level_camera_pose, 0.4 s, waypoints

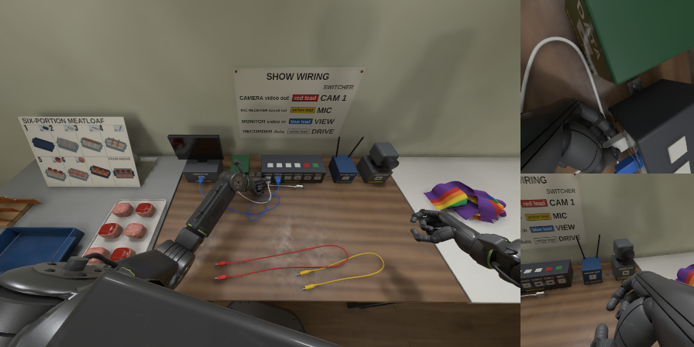R 388 431 190, -59 76 29, 48 4 87, 10, tips 15 23 91, 15 56 92, 5 36 62, -8 34 55, -18 33 50. L 30 597 469, 90 17 40, 23 -97 -11, 5, tips 13 -31 104, 21 -49 105, 5 -47 105, -8 -33 49, -18 -33 45. Base. Camera 637, 0 76 65, 100 0 0
R597608298441576529548504587010t500500500i500500500m500500500r500500500l500500500 L507649367590517540523403489005t500500500i500500500m500500500r500500500l500500500 B500500500

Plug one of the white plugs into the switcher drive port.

R597608297442576529548504587010 L507649369590517540523403489000t505461474i494523488m498520487r499499499l500499499
